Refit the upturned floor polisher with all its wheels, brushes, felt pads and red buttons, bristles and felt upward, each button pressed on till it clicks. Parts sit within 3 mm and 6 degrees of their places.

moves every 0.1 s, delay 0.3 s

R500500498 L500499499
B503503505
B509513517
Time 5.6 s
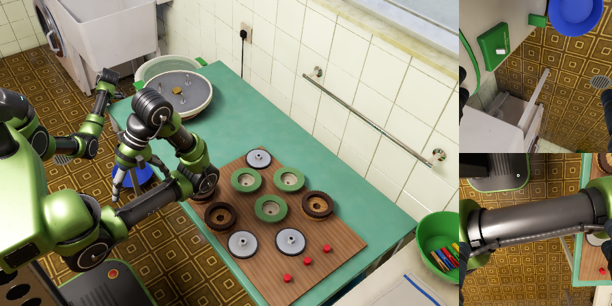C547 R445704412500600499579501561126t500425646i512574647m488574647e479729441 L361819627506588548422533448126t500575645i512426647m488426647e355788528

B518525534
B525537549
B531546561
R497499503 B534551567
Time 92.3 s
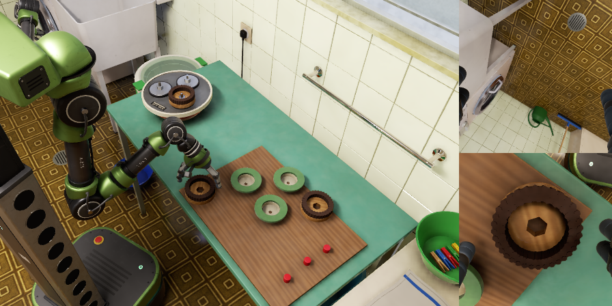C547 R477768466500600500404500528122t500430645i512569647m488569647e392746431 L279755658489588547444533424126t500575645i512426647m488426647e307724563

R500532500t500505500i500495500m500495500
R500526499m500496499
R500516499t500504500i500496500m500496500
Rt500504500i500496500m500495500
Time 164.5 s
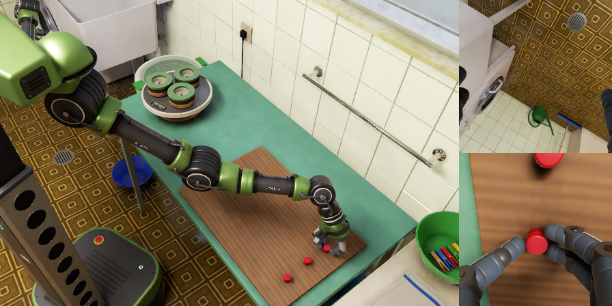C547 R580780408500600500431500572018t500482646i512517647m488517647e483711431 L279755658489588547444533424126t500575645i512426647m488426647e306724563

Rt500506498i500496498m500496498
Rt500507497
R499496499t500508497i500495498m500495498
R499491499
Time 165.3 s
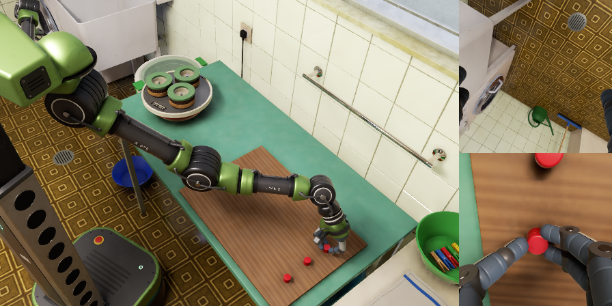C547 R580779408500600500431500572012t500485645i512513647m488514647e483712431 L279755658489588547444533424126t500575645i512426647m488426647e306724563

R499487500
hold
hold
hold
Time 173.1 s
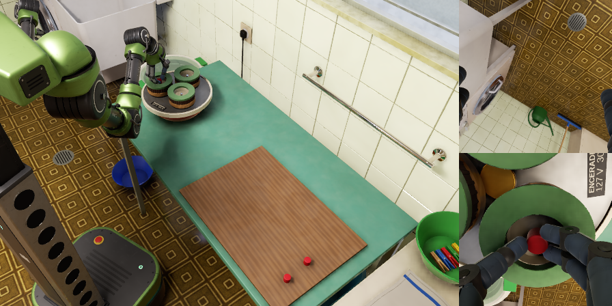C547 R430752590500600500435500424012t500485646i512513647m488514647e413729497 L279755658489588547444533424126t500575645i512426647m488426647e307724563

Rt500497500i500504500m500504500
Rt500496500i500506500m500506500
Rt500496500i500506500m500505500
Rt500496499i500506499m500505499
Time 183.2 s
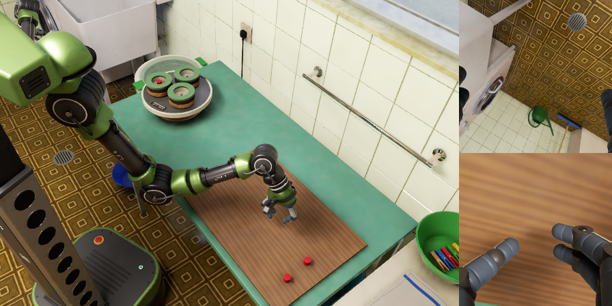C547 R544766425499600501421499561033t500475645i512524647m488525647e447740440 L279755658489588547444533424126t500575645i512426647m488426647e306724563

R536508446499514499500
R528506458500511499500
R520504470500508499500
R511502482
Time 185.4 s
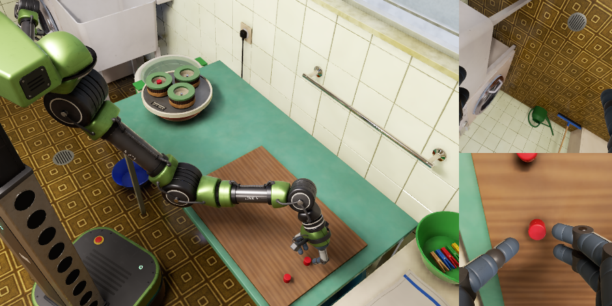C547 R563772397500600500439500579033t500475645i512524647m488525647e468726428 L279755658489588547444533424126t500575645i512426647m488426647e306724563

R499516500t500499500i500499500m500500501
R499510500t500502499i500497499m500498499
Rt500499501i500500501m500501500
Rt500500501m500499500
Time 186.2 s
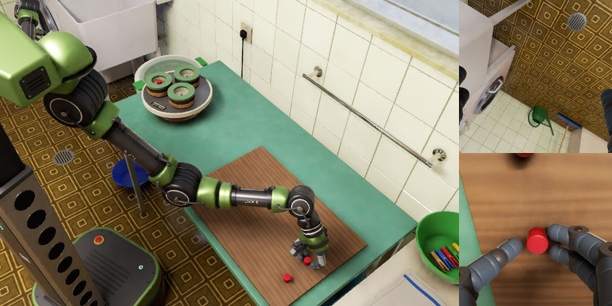C547 R563780397500600500439500580026t500478645i512521647m488521646e468726428 L279755658489588547444533424126t500575645i512426647m488426647e307724563

Rt500505500i500494500m500495500
Rt500505500i500494500m500495500
Rt500502499i500498499m500498499
Rt500505498i500496498m500496498
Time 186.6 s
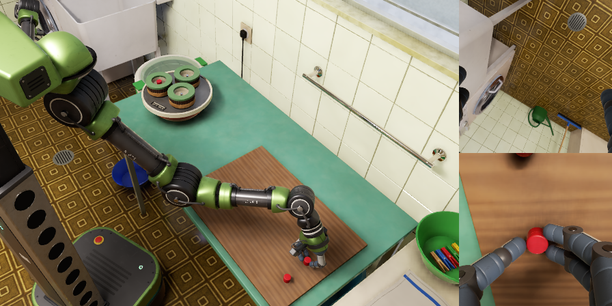C547 R563780397500600500439500580016t500483645i512515647m488516647e468726428 L279755658489588547444533424126t500575645i512426647m488426647e306724563

Rt500506497i500495497
R499496499t500507498m500495499
R499491499t500506498
R499483499m500495498
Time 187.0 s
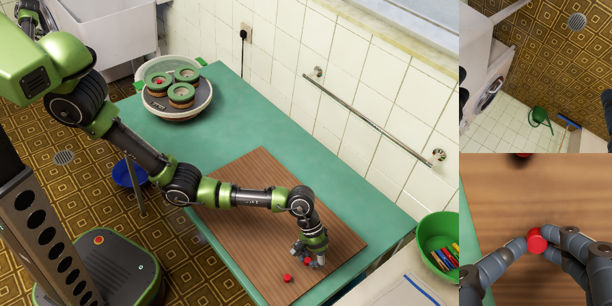C547 R563780397500600500439500580013t500484646i512513647m488514647e468726428 L279755658489588547444533424126t500575645i512426647m488426647e306724563

R499477499
R499477499
R499481500
R499488500
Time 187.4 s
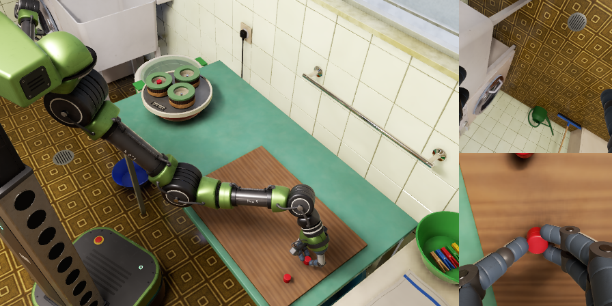C547 R563778397500600500439500580012t500485645i512513647m488514647e468726428 L279755658489588547444533424126t500575645i512426647m488426647e307724563

R500493500
hold
hold
R499499499
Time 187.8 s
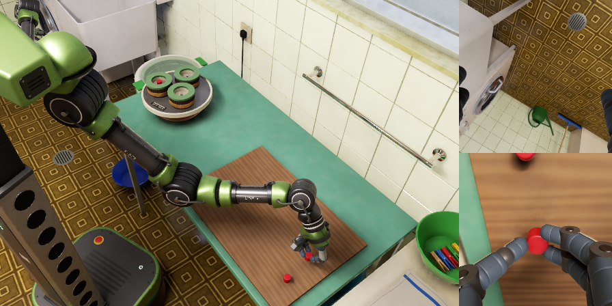C547 R563772397500600500439500580012t500485645i512513647m488514647e468726428 L279755658489588547444533424126t500575645i512426647m488426647e307724563

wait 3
R496498504500499500500
R492497511500497500500
R484495524500494500500
R476493536500491500500
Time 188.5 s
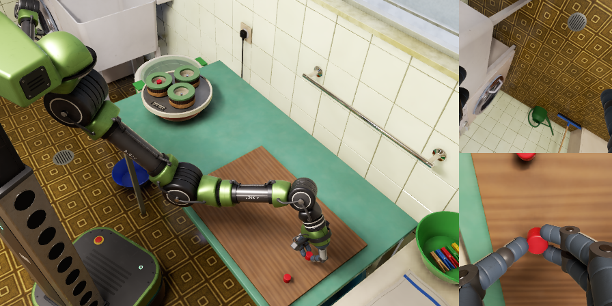C547 R563771397500600500439500580012t500485645i512513647m488514647e469726428 L279755658489588547444533424126t500575645i512426647m488426647e306724563

R469490549500488500500
R463489557500486500500
R460488562500485500500
R459488563500484500500
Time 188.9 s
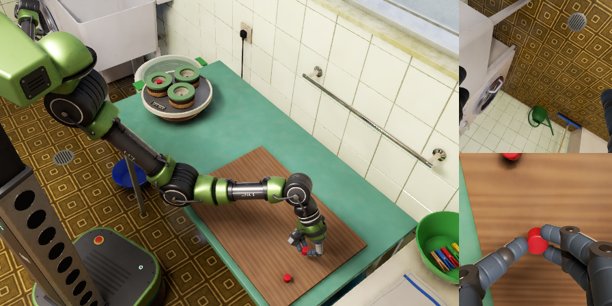C547 R561770401500600500437500577012t500485645i512513647m488514647e465729431 L279754658489588547444533424126t500575645i512426647m488426647e307724563

R458487564500484501500
R458488564501484501500
R458488564501484501500
R458488564501484501500
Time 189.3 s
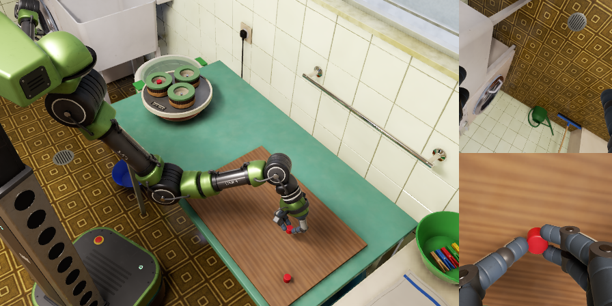C547 R549767421501600499425501566012t500485645i512513647m488514647e453737438 L279755658489588547444533424126t500575645i512426647m488426647e307724563

R459487564501484501500
R459487564500484501500
R459488564500485500500
R459488564501485500500
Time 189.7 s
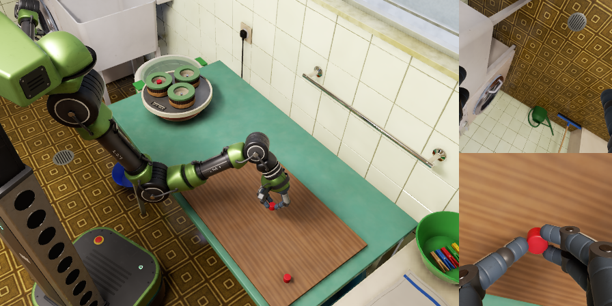C547 R536763440500600500415501552012t500485645i512513647m488514647e443742443 L279755658489588547444533424126t500575645i512426647m488426647e307724563

R458488564501484500500
R458488564501484501500
R459488564501484501500
R459488563501484501500
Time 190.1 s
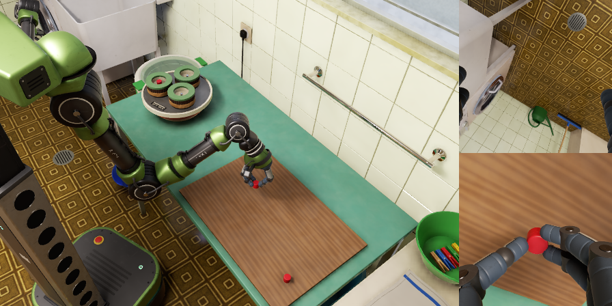C547 R526760458500600499408501540012t500485645i512513647m488514647e434744448 L279755658489588547444533424126t500575645i512426647m488426647e307724563

R459488563501484501500
R459487563500484501500
R459487564501484500500
R459487564501484500500
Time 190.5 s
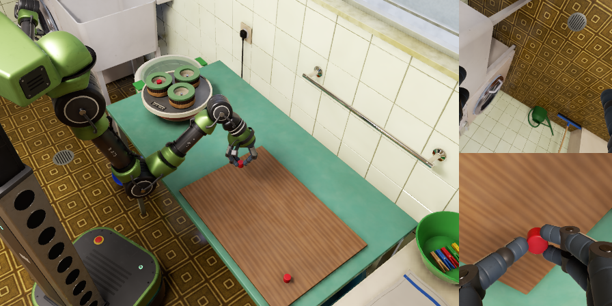C547 R512756480500600499402500522012t500485645i512513647m488514647e429745451 L279755658489588547444533424126t500575645i512426647m488426647e307724563

R459488564501485500500
R459488564500485501500
R459488564500484501500
R459487564501484501500
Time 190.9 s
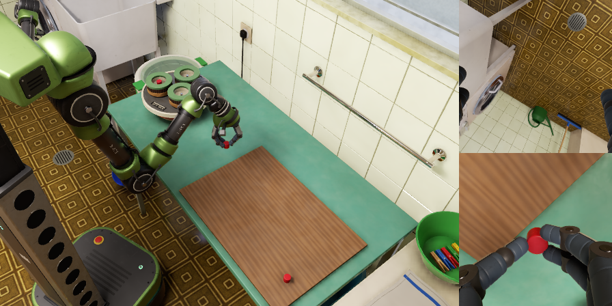C547 R499752500501600499400501505012t500485645i512513647m488514647e427745456 L279755658489588547444533424126t500575645i512426647m488426647e307724563

R459488563501484501500
R459487563501484501500
R459487563501484501500
R459487563501484500500
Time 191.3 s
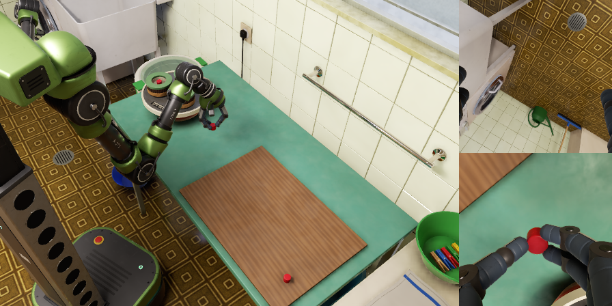C547 R487748520500600499401500488012t500485645i512513647m488514647e427744464 L279755658489588547444533424126t500575645i512426647m488426647e306724563

R461489561501484500500
R462490559501484500500
R462493560501485501500
R461496560501486501500
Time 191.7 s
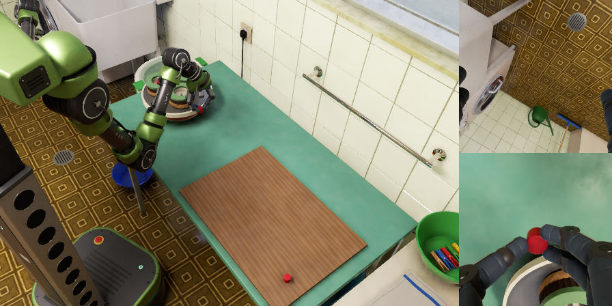C547 R475745540500600499404500472012t500485645i512513647m488514647e426741474 L279755658489588547444533424126t500575645i512426647m488426647e306724563

R464503555501487500500
R469510547500489500500
R479515531500492500500
R489517517
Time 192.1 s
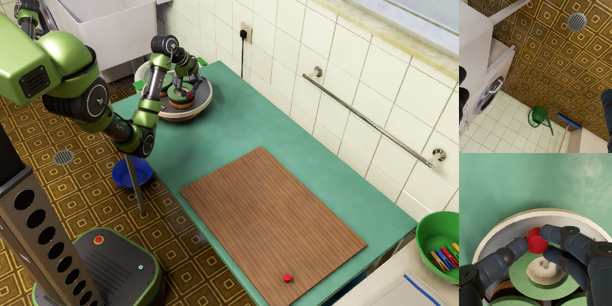C547 R463742559500600500410500457012t500485645i512513647m488514647e424736484 L279755658489588547444533424126t500575645i512426647m488426647e307724563

R496513506
hold
hold
R500500498501500500500
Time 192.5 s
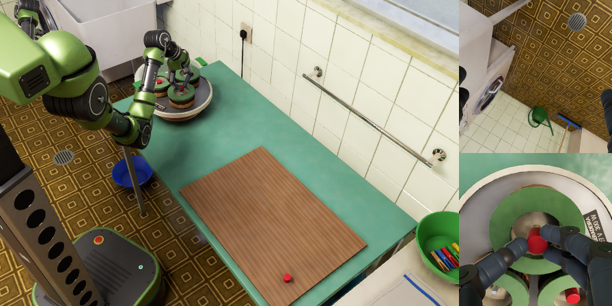C547 R455746571500600499414499448012t500485645i512513647m488514647e422733490 L278755658489588547444533424126t500575645i512426647m488426647e307724563

hold
hold
R501501499
R501503499
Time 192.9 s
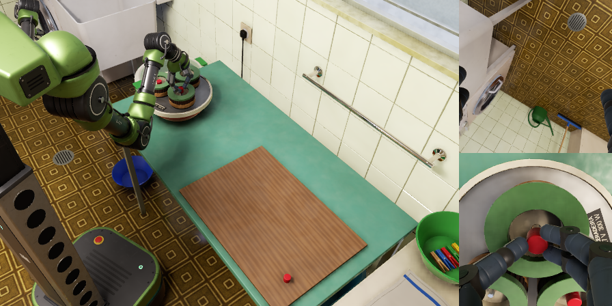C547 R455748572500600499415500448012t500485645i512513647m488514647e421734489 L279755658489588547444533424126t500575645i512426647m488426647e307724563

R501506499
R501507499
R501507498
R501507498
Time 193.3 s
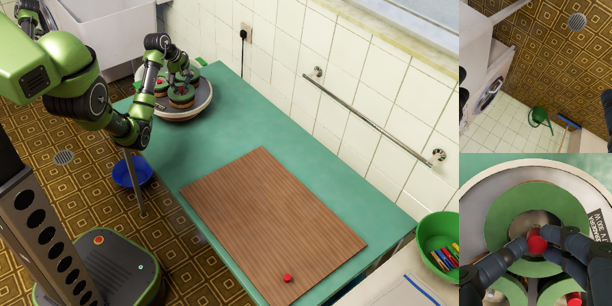C547 R455748572500600500415500448012t500485645i512513647m488514647e421734489 L279755658489588547444533424126t500575645i512426647m488426647e307724563

R500505498
hold
R500501499
hold
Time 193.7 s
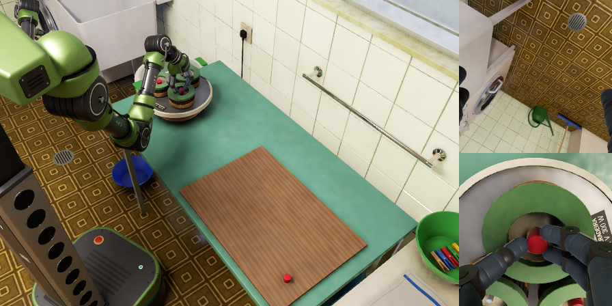C547 R455751572500600500415500448012t500485645i512513647m488514647e421735488 L279755658489588547444533424126t500575645i512426647m488426647e307724563

Rt500506497i500496499
hold
hold
hold
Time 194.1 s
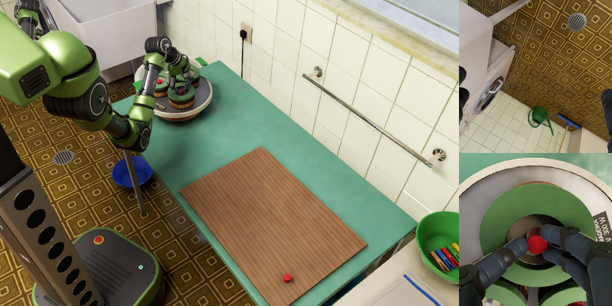C547 R455752572500600500415500448012t500485645i512513647m488514647e421735488 L279755658489588547444533424126t500575645i512426647m488426647e307724563

hold
R501499498
hold
hold
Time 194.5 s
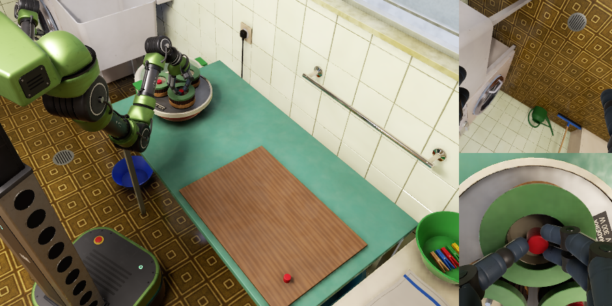C547 R455752572500600500415500448012t500485645i512514647m488514647e421735488 L279755658489588547444533424126t500575645i512426647m488426647e307724563

hold
Rt500504499i500496499m500496499
Rt500501500i500499500m500499500
Rt500499500i500501500m500501500
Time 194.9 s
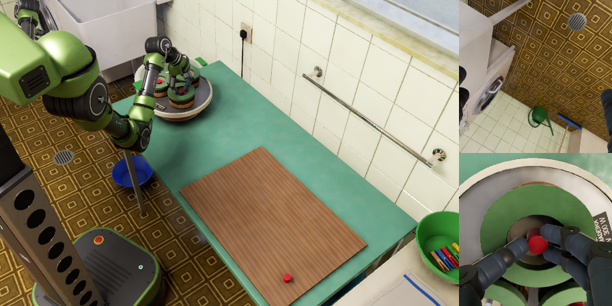C547 R455752571500600500415500448012t500485644i512514647m488514647e421735488 L279755658489588547444533424126t500575645i512426647m488426647e307724563

Rt500498500i500502500m500502500
Rt500497500i500503500m500503500
Rt500497500i500503500m500503500
Ri500504500m500503500
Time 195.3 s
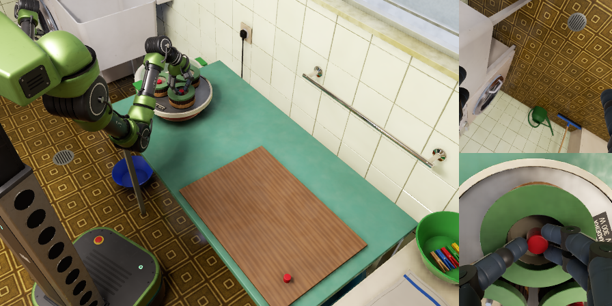C547 R455752571500600500415500448014t500484645i512515647m488515647e421735488 L279755658489588547444533424126t500575645i512426647m488426647e307724563

Ri500505500
Ri500505500m500502500
Ri500505500m500502500
Rt500498500i500505500m500502500
Rm500502500
Ri500505501m500502500
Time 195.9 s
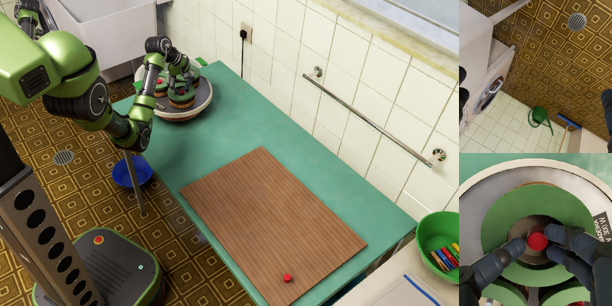C547 R455751571500600500415500448019t500482645i512517647m488518647e421735488 L279755658489588547444533424126t500575645i512426647m488426647e307724563

Ri500505501
Rt500497501m500502500
Ri500506502
hold
Rm500502501
R500497498t500497501i500506502
R500493498t500500502i500500502m500498501
R500491498t500502501i500496500m500496500
R501491499t500504501i500494500m500494500
R501493499t500506500i500493499m500494500
R502496499t500506500i500494500m500495500
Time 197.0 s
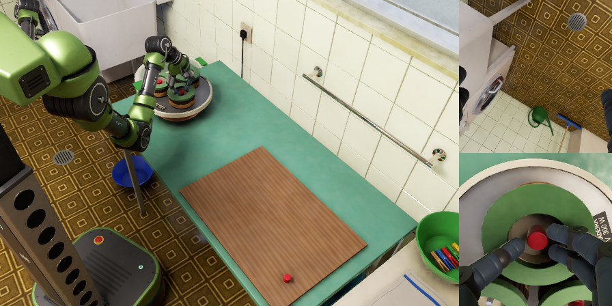C547 R455751571500600500415500448023t500481645i512520647m488520647e421735488 L279755658489588547444533424126t500575645i512426647m488426647e307724563

R502498499t500503500i500497500m500497500
R502499499t500511496i500491497m500491497
R502500500t500502500i500497500m500497500
Rt500508497i500493498m500494498
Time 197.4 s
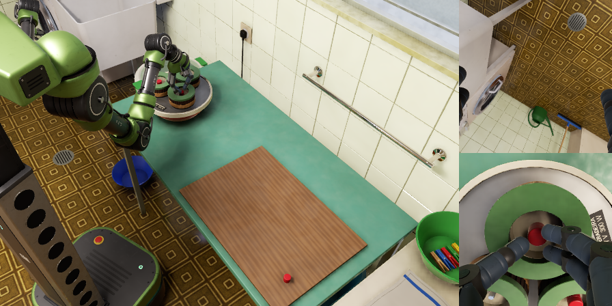C547 R455749571500600500415500448011t500486646i512514647m488514647e421734489 L279755658489588547444533424126t500575645i512426647m488426647e307724563

R502501499t500497501i500501501m500502501
Rt500497501
R501501498i500503501
R500501499
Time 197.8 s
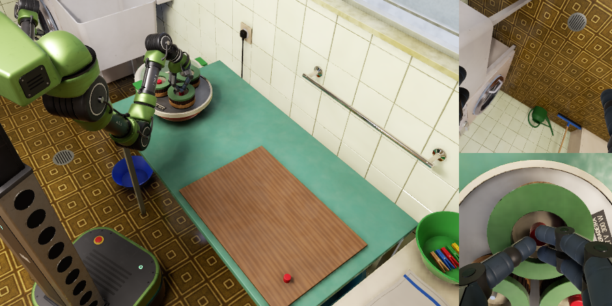C547 R456749572500600500415500448000t500492644i512508646m488508646e422734489 L279755658489588547444533424126t500575645i512426647m488426647e307724563

R500501499
R500502499
R500504499
R501507499
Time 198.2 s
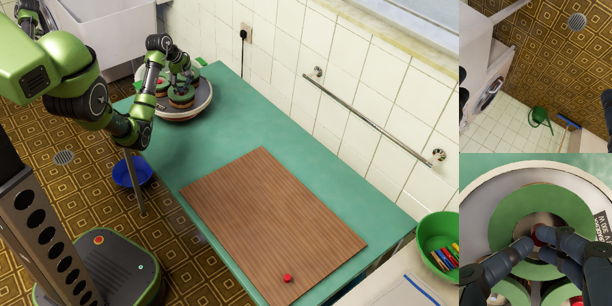C547 R456749572500600500415500448003t500490645i512509646m488510646e422734489 L279755658489588547444533424126t500575645i512426647m488426647e307724563

R501509499
R502513500
R502516500
R503518500
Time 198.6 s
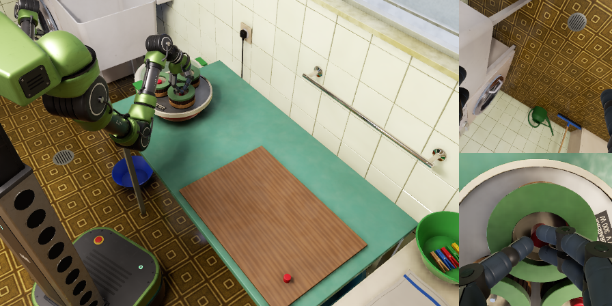C547 R456750572500600500415500448003t500489645i512509646m488510646e422734488 L279755658489588547444533424126t500575645i512426647m488426647e307724563

Ri500502502m500501502
Ri500503503m500502503
R503516501497500499500
R503516501495500497500i500504504m500503504
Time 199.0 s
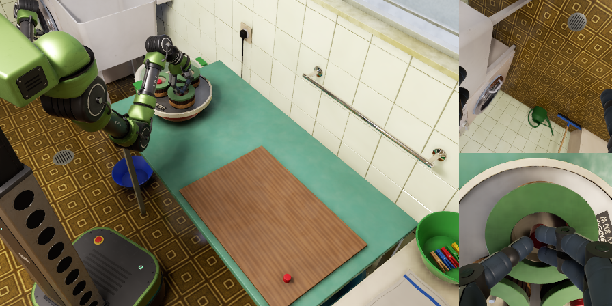C547 R456751572500600500415500448002t500489645i512508645m488509645e422734488 L278755657489588547444534424126t500575645i512426647m488426647e307724563

R503516501497500498500
R503517500501500501500i500504504m500503504
R503517499505500503500i500504504
R503517498506500504500m500503504
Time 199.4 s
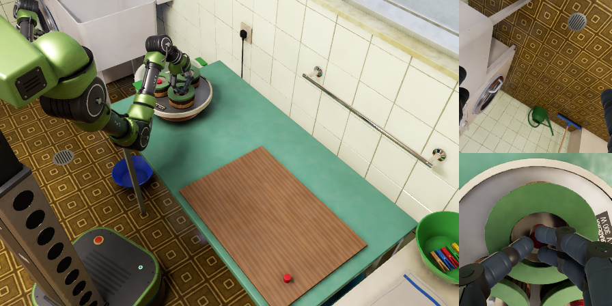C547 R456751572501600499415500447002t500489645i512508645m488509645e422734489 L278755657489588547444534424126t500575645i512426647m488426647e307724563

R503517499503500502500i500505504
R502517500499500499500
R502513500497501498500
R501508499m500504503
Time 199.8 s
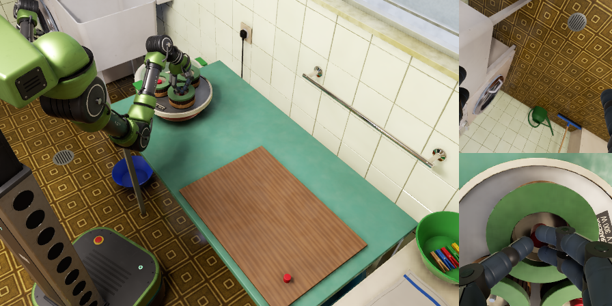C547 R456750572499600502415500447003t500489645i512509646m488509646e422734488 L278755657489588547444534424126t500575645i512426647m488426647e307724563

R500502498i500506504
R500497498499500500500t500496500i500510503m500508503
R500492497t500487500i500520502m500518502
R499487497t500486500i500524501m500522501
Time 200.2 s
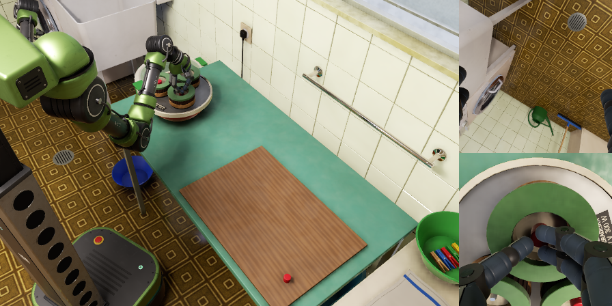C547 R456750572500600501415500447003t500489645i512509646m488509647e422734488 L278755658489588547444534424126t500575645i512426647m488426647e307724563

R499485497i500518499m500521499
R499486497i500502498m500504498
R500491498i500495498m500496498
Ri500493499m500493499
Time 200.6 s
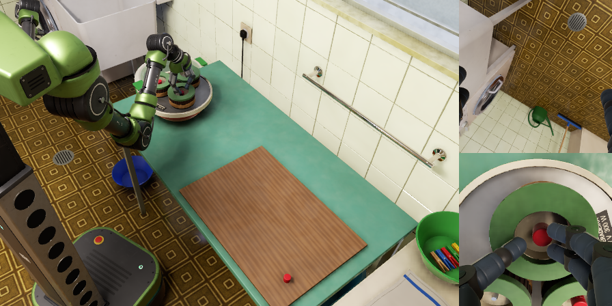C547 R457749572499600500415499448027t500480645i512524649m488523649e422734489 L279755658489588547444533424126t500575645i512426647m488426647e307724563

hold
hold
hold
hold
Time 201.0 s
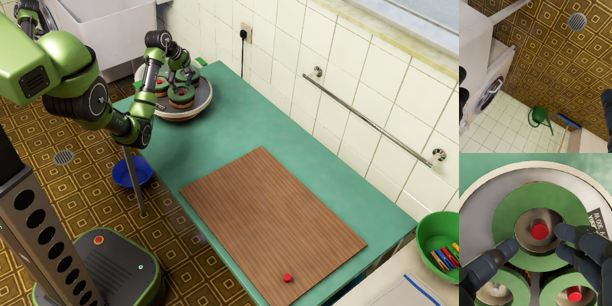C547 R456745572500600500415500447035t500475645i512526647m488526647e422733490 L278755658489588547444533424126t500575645i512426647m488426647e306724563

R502499493500501500500
R506499486500503500500
R513499473500506500500
R519499460500509500500
R526500446500510500500
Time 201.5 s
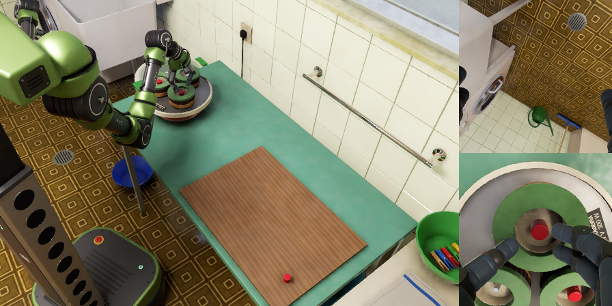C547 R456745571500600500415500448033t500475645i512524647m488524647e422733490 L278755658489588547444533424126t500575645i512426647m488426647e307724563

R529501437500511500500
R530502436500513500500
R529504438500515500500
R529506439499517500500
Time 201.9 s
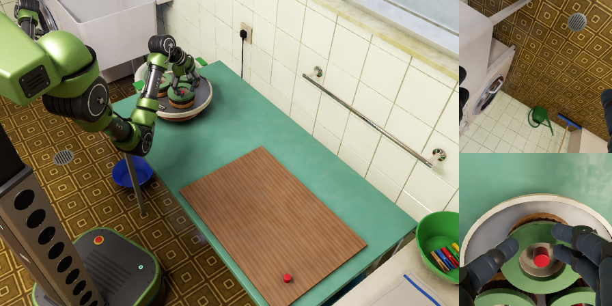C547 R462745559500600500411500455033t500475645i512524647m488524647e423736484 L279755658489588547444533424126t500575645i512426647m488426647e307724563

R530508437499518500500
R532509433499519500500
R532510431500518500500
R533510429500518500500
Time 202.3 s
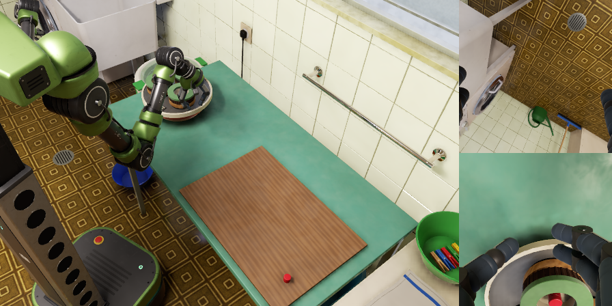C547 R471746541500600501405500470033t500475645i512524647m488524647e424741473 L279755658489588547444533424126t500575645i512426647m488426647e306724563

R533511429499517500500
R533511429499517500500
R533511429499517499500
R533511429499517499500
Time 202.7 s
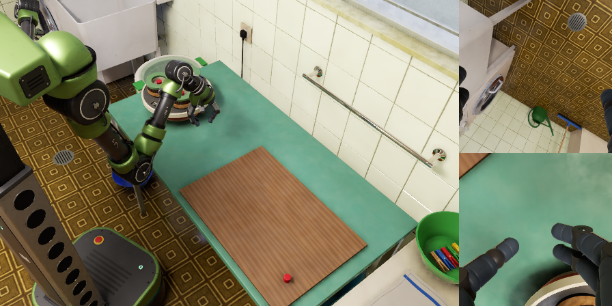C547 R481749520500600501401500489033t500475645i512524647m488524647e423745462 L279755658489588547444533424126t500575645i512426647m488426647e306724563

R533511429500517499500
R533511429500517500500
R533511429500517500500
R533511429499517500500
